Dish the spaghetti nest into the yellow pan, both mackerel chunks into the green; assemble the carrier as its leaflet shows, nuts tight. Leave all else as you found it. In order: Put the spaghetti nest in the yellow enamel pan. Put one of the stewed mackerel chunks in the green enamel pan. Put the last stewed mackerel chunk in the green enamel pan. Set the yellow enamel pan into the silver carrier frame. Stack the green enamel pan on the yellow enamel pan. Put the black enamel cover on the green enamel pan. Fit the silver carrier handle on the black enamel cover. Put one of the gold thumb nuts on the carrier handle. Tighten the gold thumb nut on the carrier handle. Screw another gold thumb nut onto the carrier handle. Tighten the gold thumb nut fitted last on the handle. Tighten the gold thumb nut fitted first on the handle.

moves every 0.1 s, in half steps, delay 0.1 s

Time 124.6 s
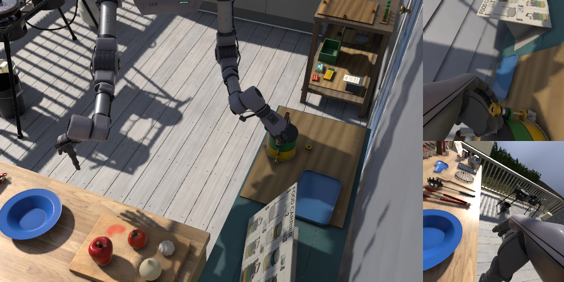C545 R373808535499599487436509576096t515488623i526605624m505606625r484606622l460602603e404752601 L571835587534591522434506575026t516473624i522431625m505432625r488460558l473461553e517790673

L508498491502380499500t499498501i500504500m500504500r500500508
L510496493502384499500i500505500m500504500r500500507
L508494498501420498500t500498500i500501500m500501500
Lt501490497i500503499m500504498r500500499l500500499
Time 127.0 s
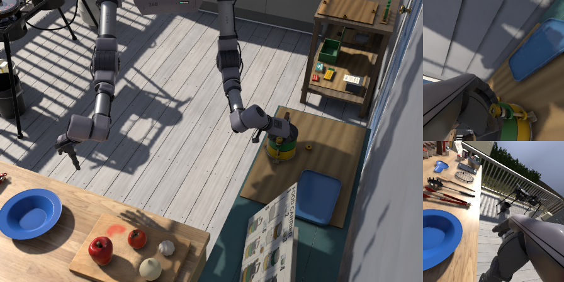C545 R373808535499599487436509576096t515488623i526605624m505606625r484606622l460602603e404752601 L572835586504591540400507493026t515474624i522433625m505434625r489460566l473462559e521776640

L495502504500528500500t501485497i500505499m500506498r500500497l500500498
L491504505500584500500t501485496m500507497
L490502507500614500500t501490497i500502499m500505498r500500497l500500497
L492502509502620499500t501490497i500503499m500507497r500500497
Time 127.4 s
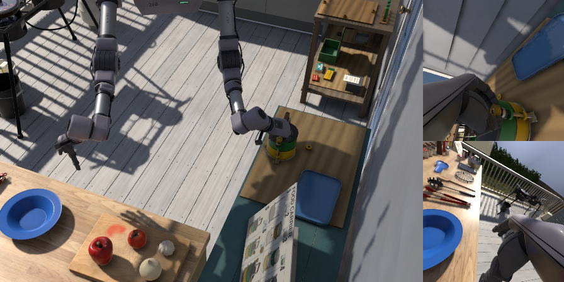C545 R373808535499599487436509576096t515488623i526605624m505606625r484606622l460602603e404751601 L571835586515591538403507522021t515470624i522435625m505434625r489460563l473462557e517785656

L495502510500622500500t500489497i500505499m500508497l500500498
L497502511500622500500t500486496i500506499m500509497r500500497l500500498
L498500513498622501500t500484495i500506498l500500498
L499500513498616499500t500487496m500508497r500500498
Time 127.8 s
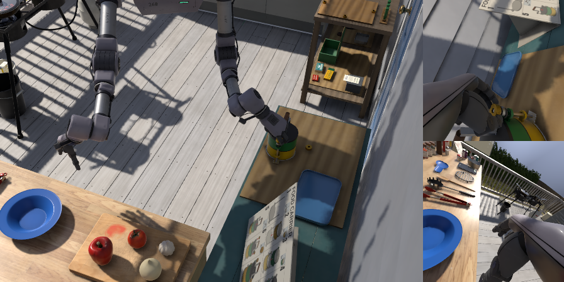C545 R373808535499599487436509576096t515488623i526605624m505606625r484606622l460602603e404751601 L571835587536591518444506583021t516470624i522435625m505435625r489460560l473462555e518791676

L500500508498582499500t500495499i500502500m500503499r500500501
L501500504498532501500t500501500i500500501m500500499l500500501
L501500496501468502500
L502502493501416502500t500501500i500499500m500500499
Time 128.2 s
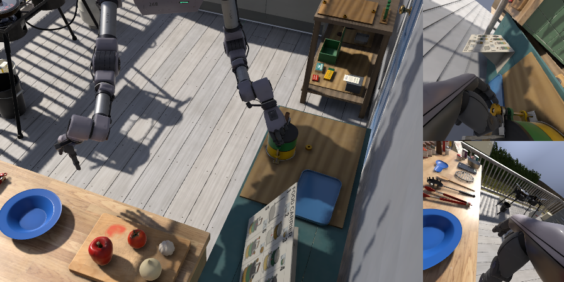C545 R373808535499599487436509576096t515488623i526605624m505606625r484606622l460602603e404751601 L571835588541591496494507600023t516471624i522433626m505433625r489460560l473462554e526791689

L501502489500388500500t500501500i500500499m500499500
L503500489499382498500t500502500i500499499m500498500
L505498488501380498500
L505496490501382498500t499501501i500499500m500500501r500500506l500500505
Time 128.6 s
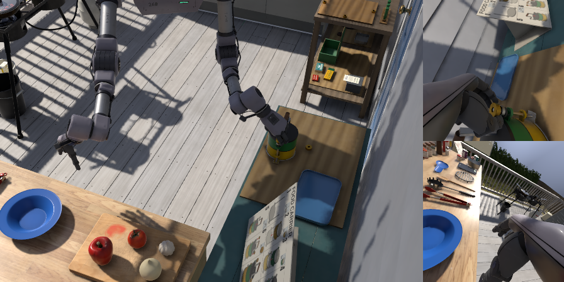C545 R373808535499599487436509576096t515488623i526605624m505606625r484606622l460602603e404752601 L571836587531592525426506567026t516473624i522432625m505432625r489460560l473462555e517789666

L508496491502380499500t499497501i500498501m500503501
L509498495502384499500m500504501
L510496497502418499500t500495499i500503500m500502499r500500501
L504496501502464499500t502488496i499508498m500505497r500500497l500500498
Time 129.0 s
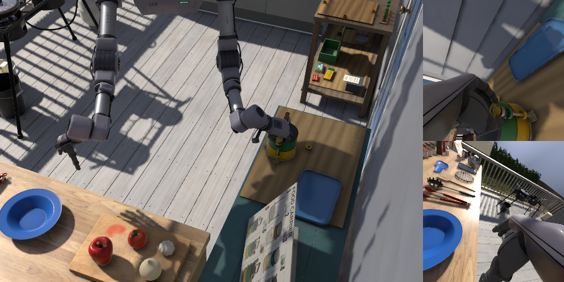C545 R373808535499599487436509576096t515488623i526605624m505606625r484606622l460602603e404752601 L571835586503591540401507493026t514472625i523430626m505434626r489460566l473462560e521776640

Lt502481494i499510497m500508496
Lr500500497l500500497
L502498499500502500500t502483494i499507498r500500497l500500498
L498500501500538500500t502482494i499508498m500508497l500500498
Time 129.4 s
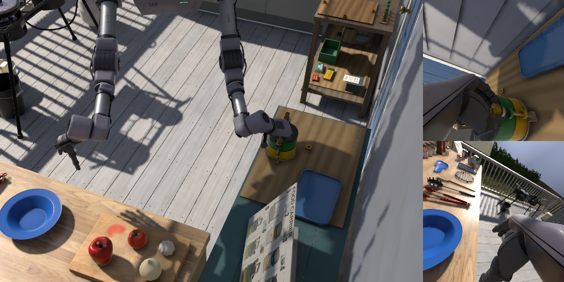C545 R373808535499599487436509576096t515488623i526605624m505606625r484606622l460602603e404752601 L571835587500591541401507485021t515470624i522434624m505434624r489460563l473462558e522775639

L494500502500584500500r500500497l500500498
L492502507500612500500r500499497l500500498
L492500507500620500500
L492500509500622500500t501483495r500499497l500499498
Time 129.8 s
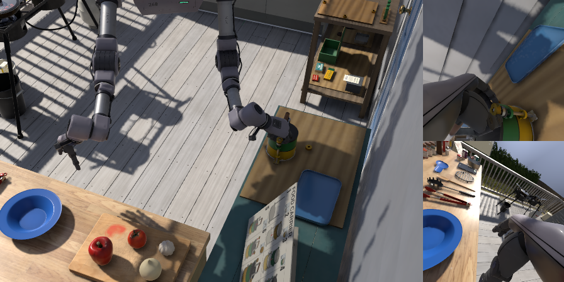C545 R373808535499599487436509576096t515488623i526605624m505606625r484606622l460602603e404751601 L571835587522591534409506542020t516469623i522434625m505434625r488459559l473462555e517787662

L495500510500624500500
L497500511498620501500
L499500511498620501500t500486496i499507498m500508497r500499499l500499498
L498500509498582499500t500494498i500503499m500503499l500500499
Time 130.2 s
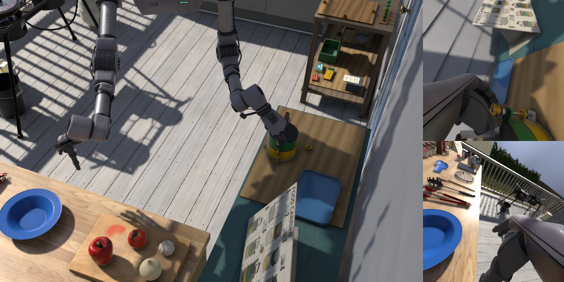C545 R373808535499599487436509576096t515488623i526605624m505606625r484606622l460602603e404751601 L571835588540591507471506596020t516469624i522434625m505434625r488458557l473461553e524791687

L499498502498532501500t500501500i500499500m500499500r500500501l500500501
L497500497499466502500
L500502492501416502500t500501500
L499502490500390500500t500501500i500500499m500499500
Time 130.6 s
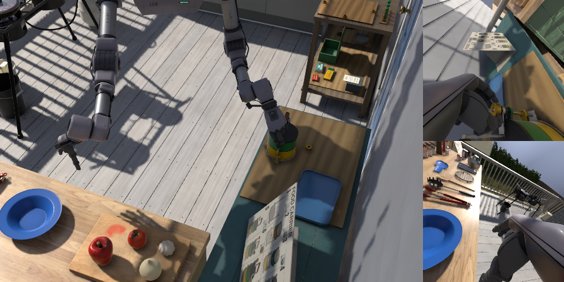C545 R373808535499599487436509576096t515488623i526605624m505606625r484606622l460602603e404751601 L571835588541591503479506597024t515471624i522431625m505432625r488458557l473461553e522791685

L501500489499382498500t500502500i500499500m500499500
L504498491499380498500i500498500
L505498490502378499500i500497501m500501500r500502507l500501506
L508498491502380499500t500499500m500505500r500502509
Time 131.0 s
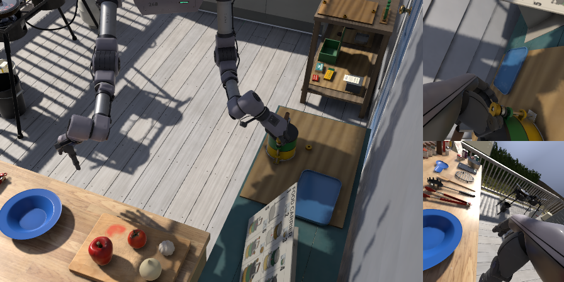C545 R373808535499599487436509576096t515488623i526605624m505606625r484606622l460602603e404752601 L571836587529592528420506560027t515472624i523430625m505431625r488458557l473461554e517789667

L508496493502384499500t500496499i500502500m500502499r500501507l500501504
L508496498502418499500t501488497i499507499m500505498r500499500l500500499
Lt501481495i499510498m500507497r500500497
L497502503502528499500t502482495r500500497l500500497
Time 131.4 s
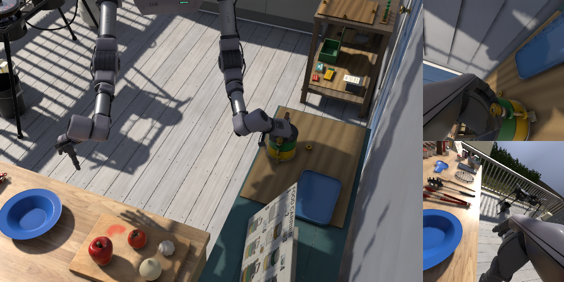C545 R373808534499599487436509576096t515488623i526605624m505606625r484606622l460602603e404752601 L572835586502591540401507489024t515471624i522431625m505433625r489460565l473462559e521776640

L495502504500582500500t502483495i499507498m500509497r500500497
L492502507500614500500t502483495m500510497r500500497l500500498
L492502509500624500500l500500498
L493502510500624500500r500499497l500500498
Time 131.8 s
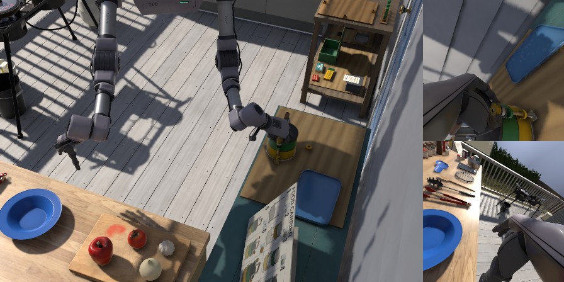C545 R373808535499599487436509576096t515488623i526605624m505606625r484606622l460602603e404751601 L571835587522591534409506542020t515469624i522434625m505434625r489460560l473462555e517787663

L495502512500622500500
L498502513500624500500t501484495r500499497l500499498
L498502513498620501500t501487496i500506499m500508497
L498500509498584501500t500495499i500503500m500503499r500500501l500500499
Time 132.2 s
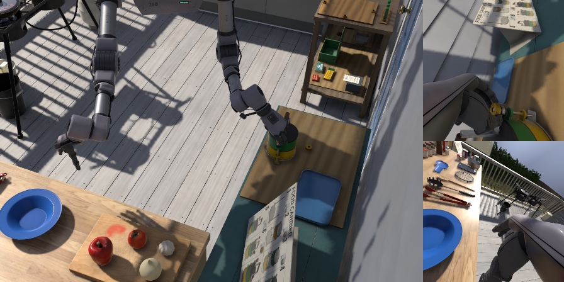C545 R373808535499599487436509576096t515488623i526605624m505606625r484606622l460602603e404751601 L571835587540591511461506592020t516469624i522433625m505434625r488459558l473462553e521791682

L497500503498532501500t500501500i500500499m500501500l500501501
L497502497498466501500i500500499m500500499
L498502492501416502500t500501500m500500499
L499502490500388500500t500501500i500499501m500499500
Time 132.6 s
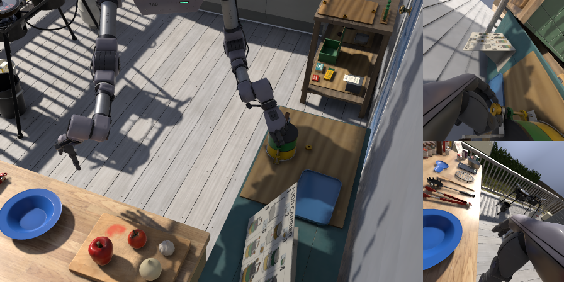C545 R373808535499599487436509576096t515488623i526605624m505606625r484606622l460602603e404752601 L571835588541591503479507597024t515470624i522431624m505432625r488459558l473462553e522791685

L503500489499382498500t500502500i500499500m500499500
L505500490499382498500
L505498490502382499500i500499500m500501500r500501507l500500506
L508496491502378499500t500499501i500498501m500505500r500501508
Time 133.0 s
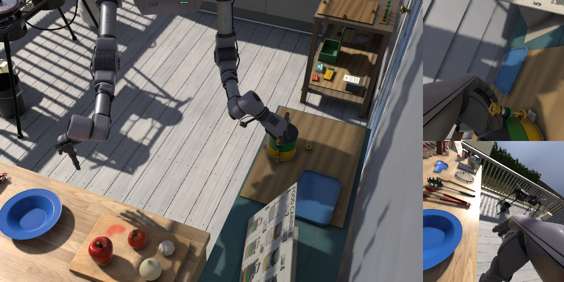C545 R373808535499599487436509576096t515488623i526605624m505606625r484606622l460602603e404752601 L571836587525592531414506551027t515472624i523430625m505430625r488459559l473462554e517786659

L508496493502382499500t500495499i500501500m500503499r500501505l500500504
L508496498501416498500t501487497i500506499m500506498r500500499l500499499
L502496501502466499500t502481494i499510498m500508497r500500497
L497500503500530500500r500500497l500500497
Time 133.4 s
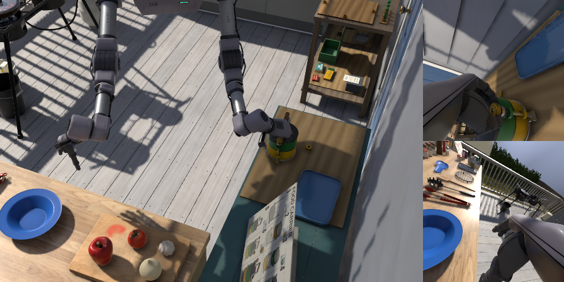C545 R373808534499599487436509576096t515488623i526605624m505606625r484606622l460602603e404752601 L571835586502591540401507489023t515470624i522431625m505433625r489460565l473462558e521776640

L495500504501582502500t502483494i499508498m500509496r500500497l500500498
L492502507500612500500t501482494r500500497l500500498
L492500507500620500500r500500497l500500498
L492500509499624498500t501483495m500509497r500499497l500500498
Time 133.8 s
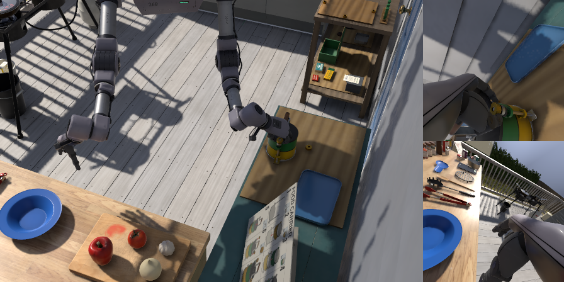C545 R373808535499599487436509576096t515488623i526605624m505606625r484606622l460602603e404751601 L571836587522591534409506542020t516468624i522433625m505434625r489460560l473462555e517788663

L495500510500622500500
L497500511500622500500r500499498l500499498
L499500511498620501500t501487496i499507499m500509497
L498500507496582501500t500494499i500503500m500504499l500500499
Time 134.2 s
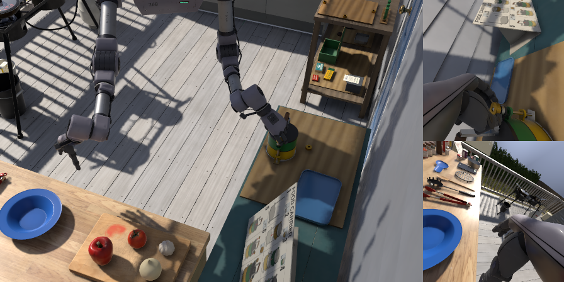C545 R373808535499599487436509576096t515488623i526605624m505606625r484606622l460602603e404751601 L571836588541591507472506596020t516468624i522432625m505433625r488459557l473461553e525791688

L496500501498530501500t500501500i500500499m500500499r500500501l500501501
L494500495501466502500i500500499m500500499
L498502492501416502500i500499500m500499500
L499502488499388502500t500501500
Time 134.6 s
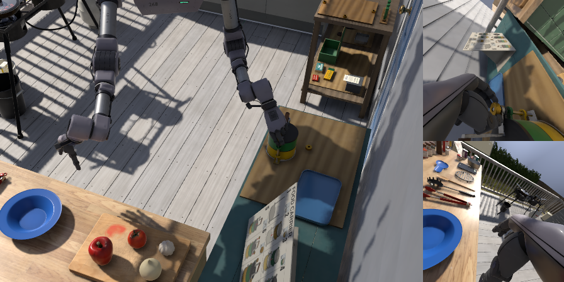C545 R373808535499599487436509576096t515488623i526605624m505606625r484606622l460602603e404751601 L571835588542591500487506599023t516469624i523431624m505431625r488459558l473462553e526791689

L502500487500380500500t500502500i500498500m500499500
L505498488499380498500
L505498490501380498500i500500501m500502499r500501507l500500506
L508498491502378499500i500503501m500505500r500501508
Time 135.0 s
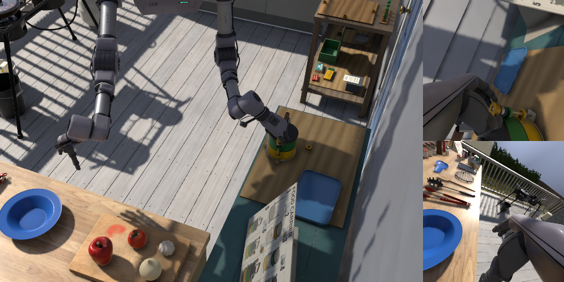C545 R373808535499599487436509576096t515488623i526605624m505606625r484606622l460602603e404752601 L571836587528592529420506560027t515471624i523429625m505430626r488459558l473462553e517789667

L508498493502384499500t500499500i500504500m500505500l500500505
L508494498501418498500i499506499m500499500
L502494501502462499500t500495499i500503499m500501499
L499500504t501487497i500505499m500505498r500500497l500500498
